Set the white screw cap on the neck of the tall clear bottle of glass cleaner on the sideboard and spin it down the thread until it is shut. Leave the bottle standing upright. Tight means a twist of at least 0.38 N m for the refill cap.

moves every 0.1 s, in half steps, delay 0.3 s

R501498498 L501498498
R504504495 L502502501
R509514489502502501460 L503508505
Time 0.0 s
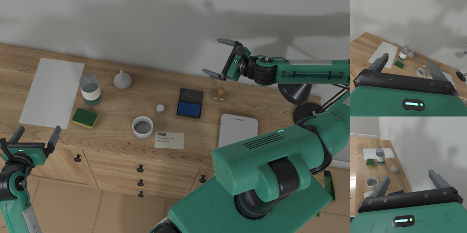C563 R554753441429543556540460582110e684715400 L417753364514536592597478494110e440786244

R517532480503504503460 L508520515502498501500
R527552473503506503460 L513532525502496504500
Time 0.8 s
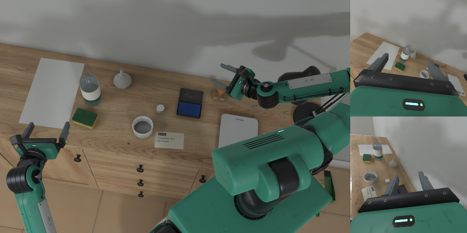C563 R563772432433539563548459577056e685713398 L421766374509535593598482497110e445791248

R524574428505516504500 L520558547503494505500e541528536
R516574424503516503500 L518560546503494505500e543528536
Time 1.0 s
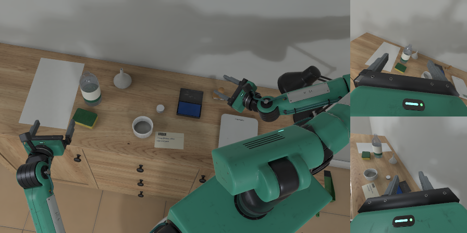C563 R567783424435536567553458574056e685721398 L424774381505534594599485500110e451796252

R505576425502518504500 L520560544503494505500
R493578427500522503500 L521560545503494505500
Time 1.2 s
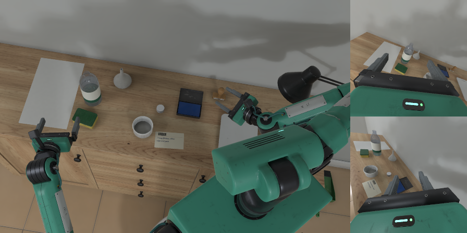C563 R570790418437534570557458571056e684725398 L425779385503534594599487501110e453797254

R473574434497524503500 L518560546503494505500
R454568443495526503500 L518558546502494504500
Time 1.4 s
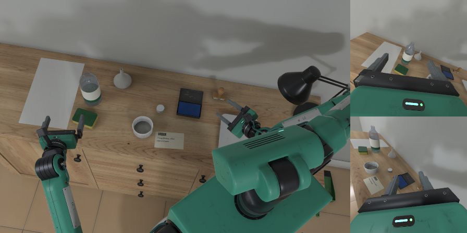C563 R571798410442532574562458567056e684737395 L427786390501533594599489503110e457800257

R435560456489528501500 L518558546502494504500
R420548470486528501500e402630445 L518560546503494505500
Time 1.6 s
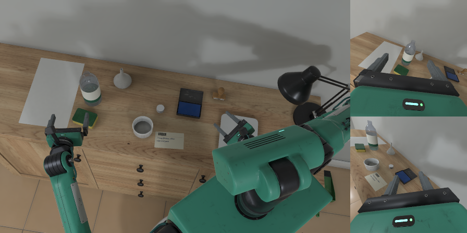C563 R568808401450532580570460559056e679761386 L430795397497532595599491506110e464804263

R410538490482526500500 L518560546502494507500
R404530506477522499500 L520560547502494507500
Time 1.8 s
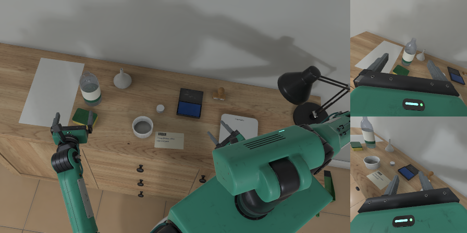C563 R564814397456533583575462555056e675769382 L432800401495531595599492507110e466804265

R404524524473520500500 L520556547503496505500
R406520540470518503500 L520556547503496505500
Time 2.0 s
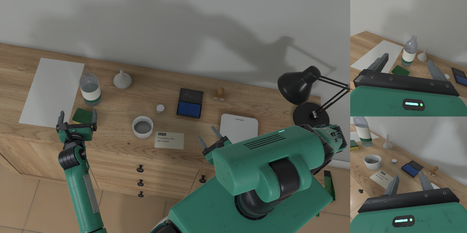C563 R552820395467540586581466547056e659790373 L434808408492530595599495510110e471806271

R414518552469516505500 L513552546502494504500
R425518561466514505500 L510548549500496503500
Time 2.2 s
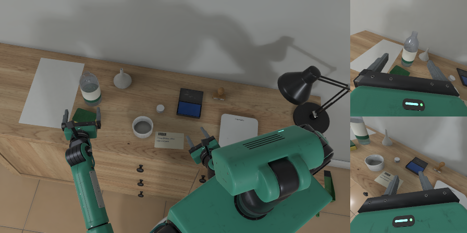C563 R544822396472546584584469545056e653794372 L436813412490529595599497511110e473807273

R436520569465512506500 L503540551500498503500
R444520576464510508500 L498538551
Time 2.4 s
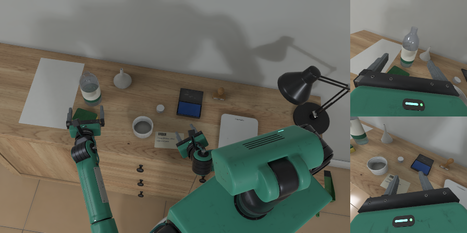C563 R534824402477555580587475542056e640800371 L438820417488528595599499513110e475807277

R455520572465508509500 L496530547
R467518564469506508500 L496522541
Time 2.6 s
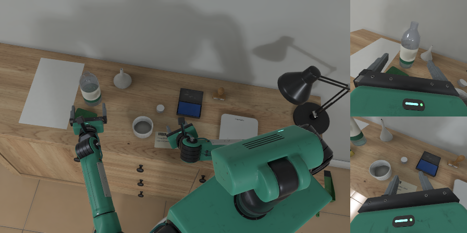C563 R526827409480564574590482540056e631803373 L439825423487528595599500514110e476806282

R479514548478504507500 L498516530
R488506532485502505500 L498510517
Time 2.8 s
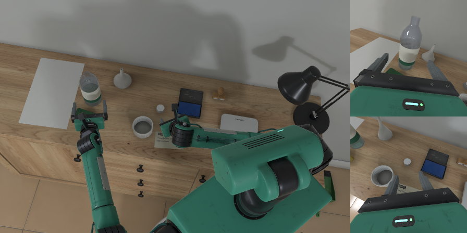C563 R520829418481573565592490538056e623803376 L438829429486527595599500514110e474804288

R495502514 L499504504
R499500504499500502500 L500498500
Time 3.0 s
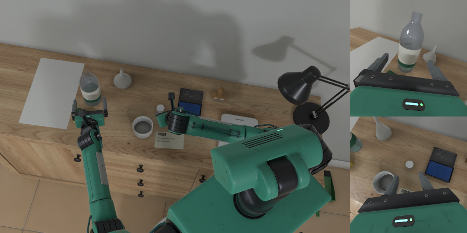C563 R516832425480579557593496537056e619802380 L437832433486527595599500514110e471801292

hold
hold
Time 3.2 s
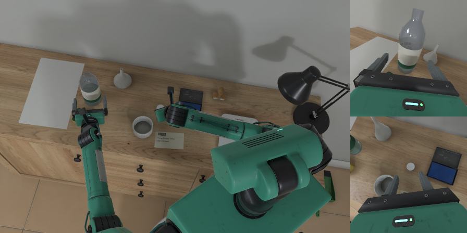C563 R515832428479582554593500537056e617801382 L437833435486528595599500514110e469799295

hold
hold
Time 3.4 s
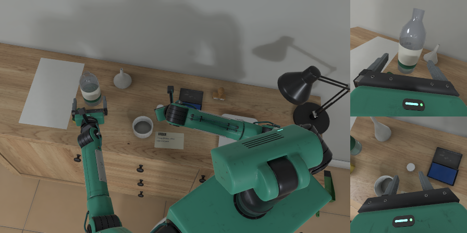C563 R515833428479582554593500537056e617801382 L437833435486528595599500514110e468799295

hold
R501496496 L504494495
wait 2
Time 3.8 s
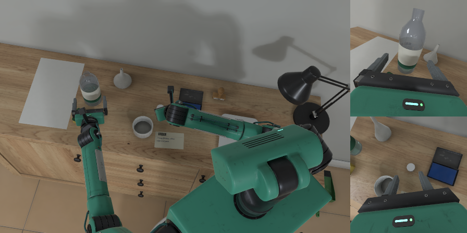C563 R515833428479582554593500537056e617801382 L437833435486528595599500514110e468799295

hold
R501500498
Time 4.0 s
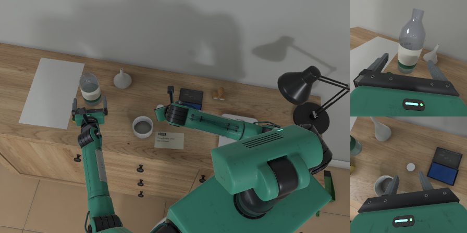C563 R515832428479582554593500537056e617801382 L437833435486528595599500514110e469800295

R500506503 L499498504
R501514508 L498498511
R498528517 L499500523
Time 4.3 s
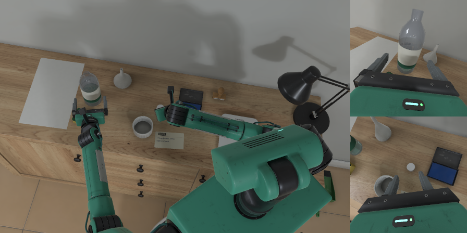C563 R515832428479582554593500537056e617801382 L437833435486528595599500514110e469800295

R496542526 L501504533
R495550530e484502500 L498502541
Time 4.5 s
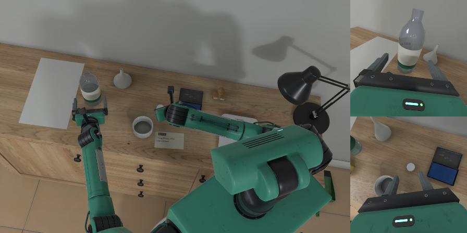C563 R515834428479582554593500537056e617801382 L437833436486528595599500514110e468799296

R493550532500500500500e483502498 L497504543
R495546527 L494504540
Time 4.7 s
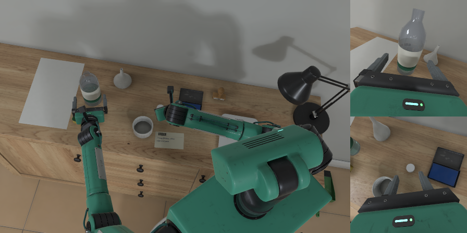C563 R515836430479582554593500537056e617801382 L437833438486528595599500514110e467798298

R494538522 L490504536
R497530516 L492502530
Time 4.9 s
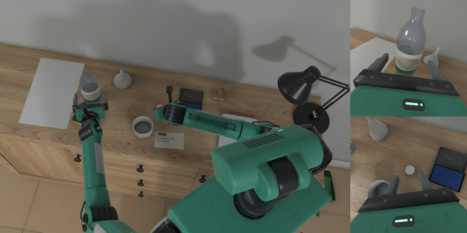C563 R514842433479582554593500537056e616801382 L437834443486527595599500514110e463793303

R498524511 L497498524
R498516506 L501498511
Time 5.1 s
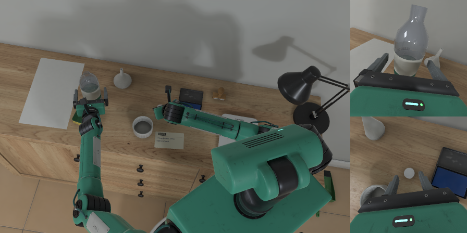C563 R513847437479582553593500536056e614801382 L437835448486527595599500514110e457785310

R497512503 L503496503499500502500
R499506502
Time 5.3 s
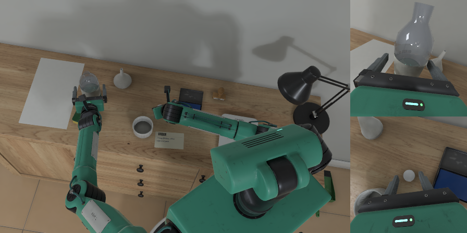C563 R513851439479582553593500537056e613801382 L435835452486527595599500514110e454778317

hold
hold
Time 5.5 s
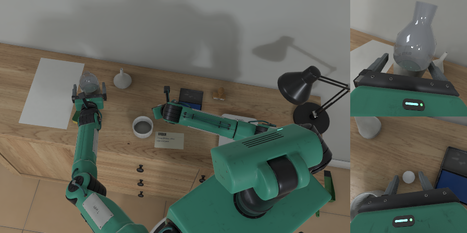C563 R512853440479582553593500537056e612801382 L435835454486527595599500514110e454775321

R501498498500500500460 L504496495500500500460
R501498498500500500460 L502496494500500500460
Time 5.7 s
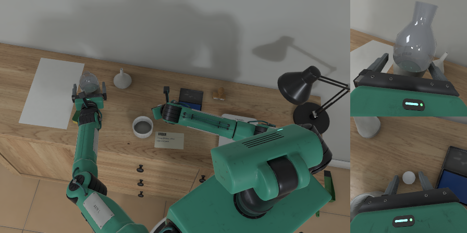C563 R512855440479582553593500537056e612801382 L435836454486527595599500514110e455775321

R501498498500500500460 L502496494500500500460
R501498498500500500466 L502496494500500500460
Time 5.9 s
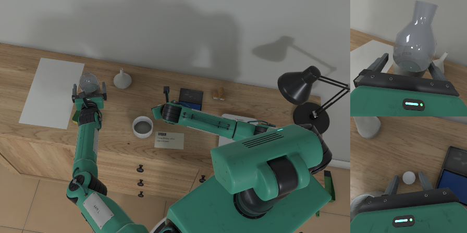C563 R512854440479582553593500537056e612801382 L435836454486528595599500514110e455775321

L501496496500500500490
L503496497500500500490
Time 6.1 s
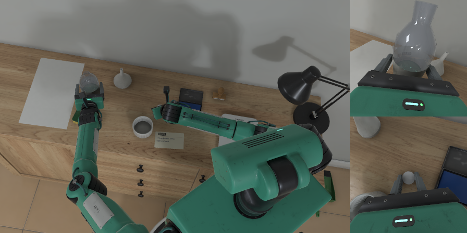C563 R512855441479582553593500537034e612801382 L435836454486528595599500514079e455775321

R501492498 L504494495500500500490
R500482497 L508490494
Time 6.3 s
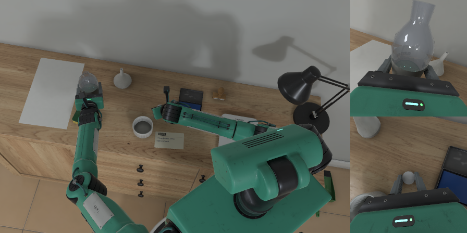C563 R512855441479582553593500537034e612801383 L435836454486528595599500514077e455775321

R497462497500498500500 L518484492
R491438498500496500500 L531478490500502500500
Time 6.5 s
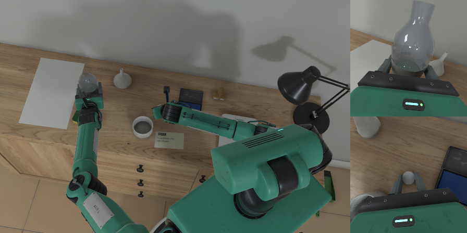C563 R512854441479582553593500537034e612801383 L435836454486528595599500514077e455775321

R484418497500490500500 L546478484503506500500
R476406494500486500500e488484529 L561480482503508500500
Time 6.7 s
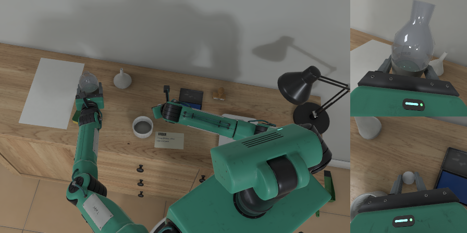C563 R512852440479582553593500537034e612801383 L436835454486528595599500514077e455776320

R470400495500482500500e481482531 L567486479502510501500
R469396496500480500500e477478538 L569492476502512501500
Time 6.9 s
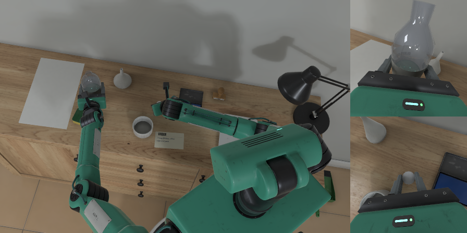C563 R510842440477582552592500540034e613799386 L440833453488528595599500512077e458782315

R469396496500480500500e474474541 L570490479503512500500
R464396495500480500500e470472540 L571494480501510498500
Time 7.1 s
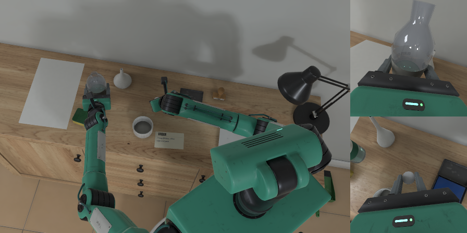C563 R508834440475582551590500544034e612798388 L446833452491528595600500509077e462787313

R460402494500478500500e463470539 L565496480501510498500
R454418492500474500500e460470537 L558500482500508500500
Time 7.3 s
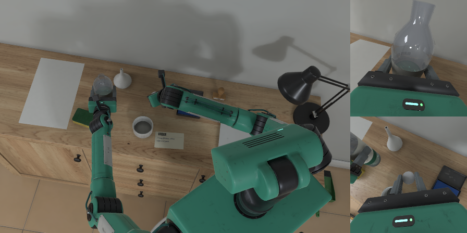C563 R505823440471582549586500551034e610796392 L453833449495528596600501505077e468793308

R444436491500470500500e457472531 L543504485500506500500
R436456491500468500500 L531506490
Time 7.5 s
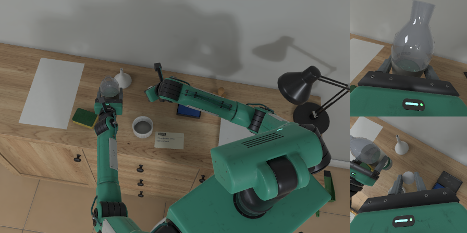C563 R500812440467582547582500558034e608793396 L460833447499528596600500501077e473796306

R431470490499466502500 L511506494
R433478489499466502500 L505504497
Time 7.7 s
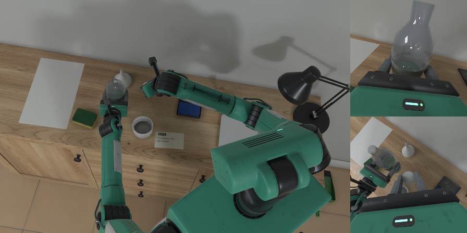C563 R493802439461582542573500568034e601788402 L467834446502528596600500498077e476799303

R444480491500470500500
R463486491500480500500
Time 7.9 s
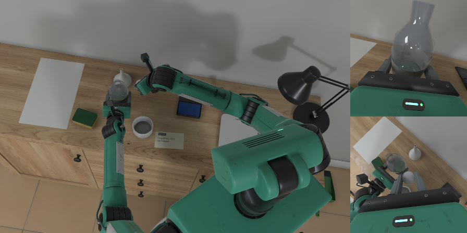C563 R488800438457582538566500575034e599787403 L468835445502528596600500498077e477799302

R480492493502490501500
R493494496502496501500
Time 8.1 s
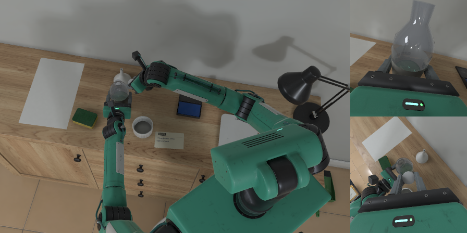C563 R481798437453582532556500583034e594784405 L468835445502528596600500498077e476799302

hold
hold
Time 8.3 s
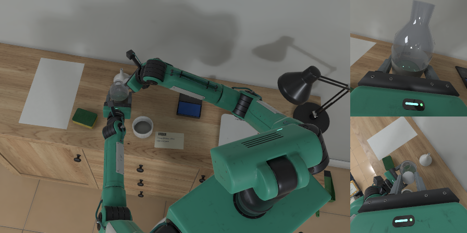C563 R477797437451582529551500586034e591782407 L468835445502528596600500498077e476799302

hold
R494500500
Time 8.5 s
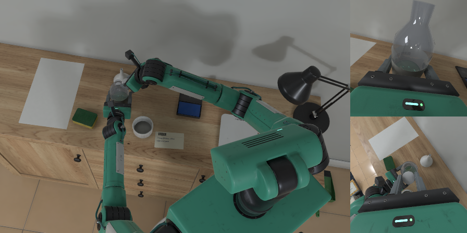C563 R476796436450582529550500586034e591782407 L468835445502528596600500498077e476799302

R488502505
R475502510
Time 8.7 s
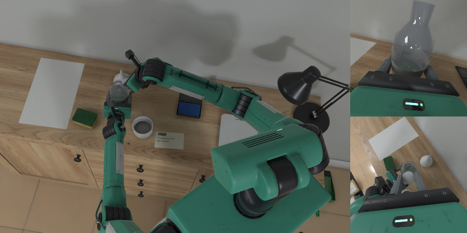C563 R476796437450582529550500586034e591782407 L468835445502528596600500498077e476799302

R466504515
R464506516e466482508
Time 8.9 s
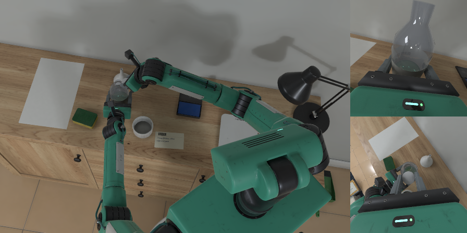C563 R476797437450582529550500586034e590782407 L468835445502528596600500498077e476799302

R472508513e478476516
R485510505e488484511
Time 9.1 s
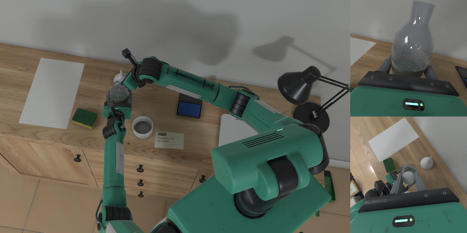C563 R471798439451582529550500586034e586780407 L468835445502528596600500498077e476799302

R496512502
R500514500
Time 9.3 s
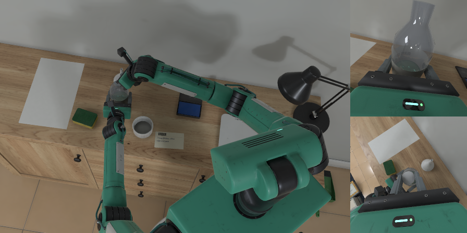C563 R468799441451582529550500586034e584778409 L468835445502528596600500498077e476799302

R500512497
R500512497
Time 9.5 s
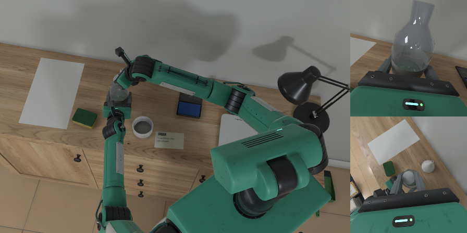C563 R467800441451582529550500586034e583777409 L468835445502528596600500498077e476799302

R500512497
R501508498
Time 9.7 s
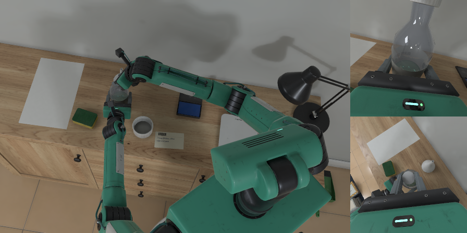C563 R467802442450582529550500586034e584778409 L468835445502528596600500498077e476799302

R503504497
hold
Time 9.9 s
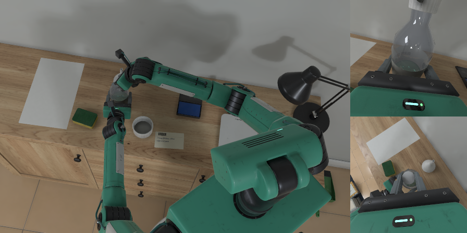C563 R467803442450582529550500586034e584778408 L468835445502528596600500498077e476799302

L503496497500502500500
hold
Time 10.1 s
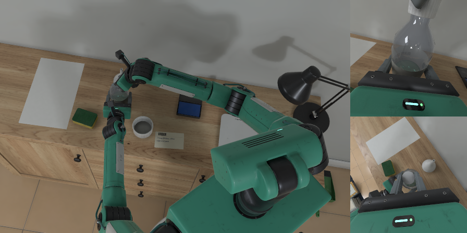C563 R467804442450582529550500586034e584778408 L468835445502528596600500498077e476799302

hold
R500502497500500500516 L501496496
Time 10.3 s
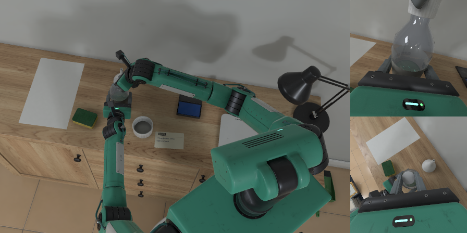C563 R467804441450582529550500586034e584778408 L468835445503528596600500497077e475799302

hold
hold
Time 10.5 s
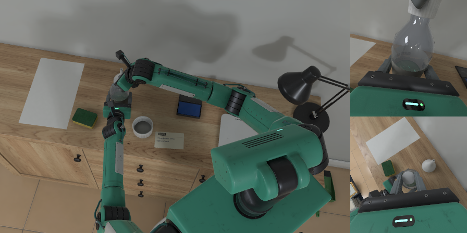C563 R467804441450582529550500586034e584778408 L468835445503528596600500497077e475799302

hold
hold
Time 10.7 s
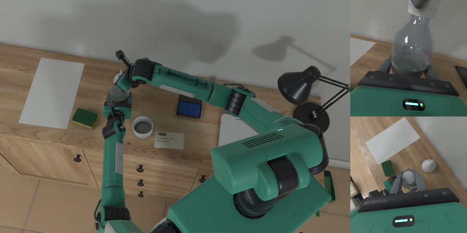C563 R467804441451582529550500586046e584778408 L468835445503528596600500497077e475799302

R501496498497500495500
R501498498494500489500
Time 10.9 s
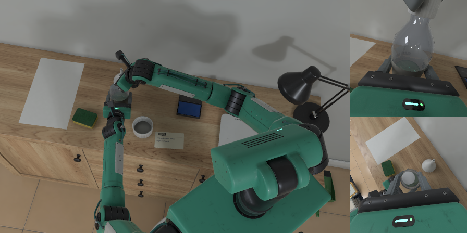C563 R467805441450582529550500586050e584779408 L468835445503528596600500497077e475799302

R500500497490500484500
R503502497486500477500
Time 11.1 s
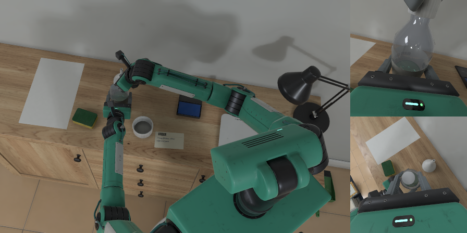C563 R467805442452583528550500586050e583778408 L468835445503528596600500497077e475799302

R503502497483500471500
R501502496482500469500
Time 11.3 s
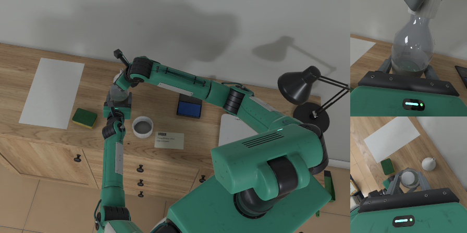C563 R467805442455585526550500586050e582777409 L468835445503528596600500497077e475799302

R504502495482500469500
R504502495482500469500
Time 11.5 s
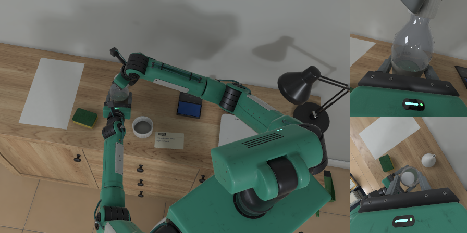C563 R467806442466592520550500586050e575772410 L468835445503528596600500497077e475799302

R504500495482500469500
R504500495484500473500
